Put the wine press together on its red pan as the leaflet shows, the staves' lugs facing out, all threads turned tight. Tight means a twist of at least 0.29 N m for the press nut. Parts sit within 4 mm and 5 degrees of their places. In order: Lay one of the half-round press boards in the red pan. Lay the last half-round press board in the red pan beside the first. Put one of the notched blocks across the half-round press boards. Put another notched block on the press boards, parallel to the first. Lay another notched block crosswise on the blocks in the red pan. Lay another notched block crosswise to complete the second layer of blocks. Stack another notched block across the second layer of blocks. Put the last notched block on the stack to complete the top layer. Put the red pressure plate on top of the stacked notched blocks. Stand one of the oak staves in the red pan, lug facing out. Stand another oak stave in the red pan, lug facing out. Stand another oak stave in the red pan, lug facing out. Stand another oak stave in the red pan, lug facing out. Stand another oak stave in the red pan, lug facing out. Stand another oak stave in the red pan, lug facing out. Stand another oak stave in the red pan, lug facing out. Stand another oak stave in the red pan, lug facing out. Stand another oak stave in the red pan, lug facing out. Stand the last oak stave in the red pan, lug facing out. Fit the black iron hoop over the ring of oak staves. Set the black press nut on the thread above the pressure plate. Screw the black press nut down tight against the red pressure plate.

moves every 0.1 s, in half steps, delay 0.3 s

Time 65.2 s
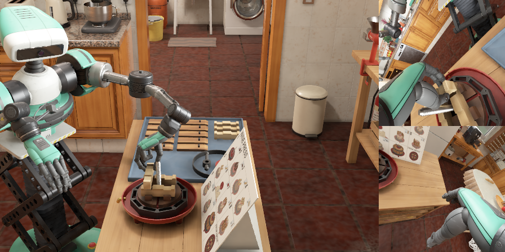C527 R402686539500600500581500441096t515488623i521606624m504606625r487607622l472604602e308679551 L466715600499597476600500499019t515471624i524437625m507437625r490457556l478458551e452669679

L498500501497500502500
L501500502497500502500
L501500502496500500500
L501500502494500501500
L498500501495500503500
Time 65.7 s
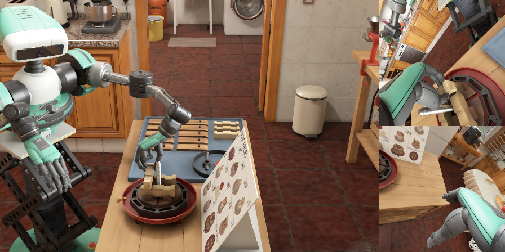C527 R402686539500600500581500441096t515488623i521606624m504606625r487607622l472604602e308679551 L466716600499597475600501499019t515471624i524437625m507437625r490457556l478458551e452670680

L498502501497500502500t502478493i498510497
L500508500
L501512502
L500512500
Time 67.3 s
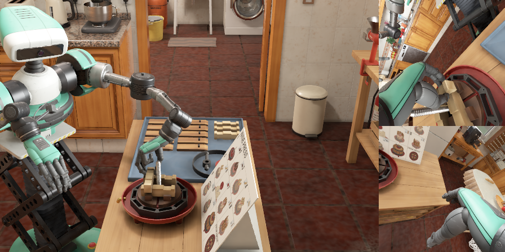C527 R402686539500600500581500441096t515488623i521606624m504606625r487607622l472604602e308679551 L466720600498596470600502499019t515471624i523437625m507437625r490457556l478458551e453673682

L501484502t500501500i500498500m500498500
L502470503t500502500i500498500m500498500
L509466520500498500500t500504500i500497500m500496500
L520474542500494500500t500503500r500501502l500501502e520486551
L535488572500480500500i500498500r500503504l500501503e533492592
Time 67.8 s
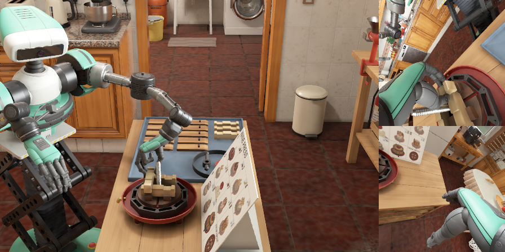C527 R402686539500600500581500441096t515488623i521606624m504606625r487607622l472604602e308679551 L466718600498596471600502499024t514473624i524434625m507434626r490457556l478458551e453672682

L546500594501464502500r500502506l501503504e533502624
L548506602504446502500t501500500r500501504l501501505e525506641
L543508593504434502500e512504639
L536508581504428502500r500500502l500500503e500500627
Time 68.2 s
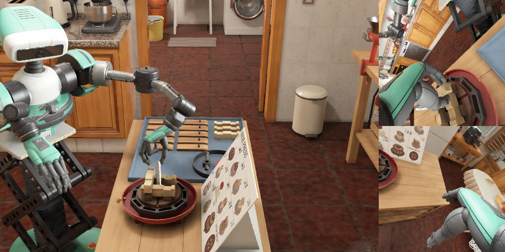C527 R402686538500600500581500441096t515488623i521606624m504606625r487607622l472604602e308679551 L471714610501596471600501508030t514476624i524431625m507431626r490459559l478459553e457670692

L531506570504428502500r500500502e489498615
L529506562502430503500r500500502l500500502e483494598
L529506557502430503500r500500502
L529506557502428503500r500500502
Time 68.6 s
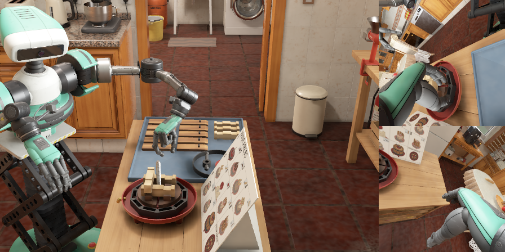C527 R402686539500600500581500441096t515488623i521606624m504606625r487607622l472604602e308679551 L479716629513597477585502553030t515476624i524431625m507431626r490460563l478461558e459670721

L527508558503428505500
L527506558501428506500
L529506557500428504500
L529508557500428504500
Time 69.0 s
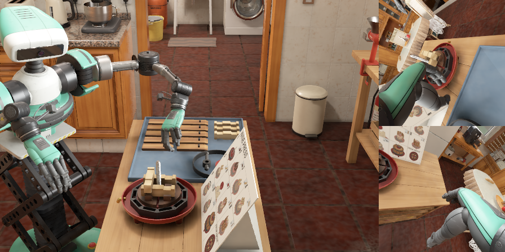C527 R402686539500600500581500441096t515488623i521606624m504606625r487607622l472604602e308679551 L485717642520597488548501588030t515476624i524431625m507431626r490460565l478461559e454669740

L528508556500430504500
L531508556499428505500
L531508556499428505500
L529508557499428505500
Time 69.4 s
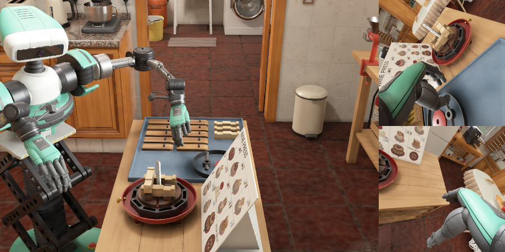C527 R402686539500600500581500441096t515488623i521606624m504606625r487607622l472604602e308679551 L491719654520598499498502600030t515476624i524431625m507431626r490460566l478461559e447669753

L529508557499428505500
L530510559499428505500
L532510558498428504500
L532510558498428504500
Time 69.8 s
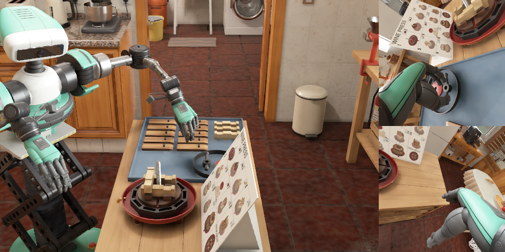C527 R402686539500600500581500441096t515488623i521606624m504606625r487607622l472604602e308679551 L497721667515599507449502586030t515476624i524431625m507431626r490460566l478461559e442669760

L532510558498428504500
L530510559497428502500
L530510559497428502500
L530510559497426502500
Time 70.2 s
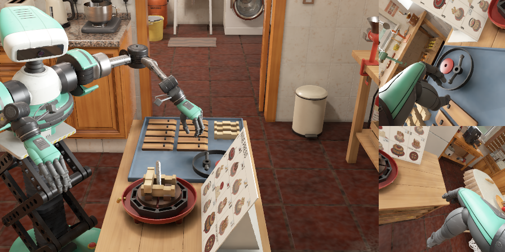C527 R402686539500600500581500441096t515488623i521606624m504606625r487607622l472604602e308679551 L503723679508599511413501550030t515476624i524431625m507431626r490460566l478461559e439669762

L530512559497426502500e516496484
L530512559497428502500
L530510559496428500500
L528512560496428500500
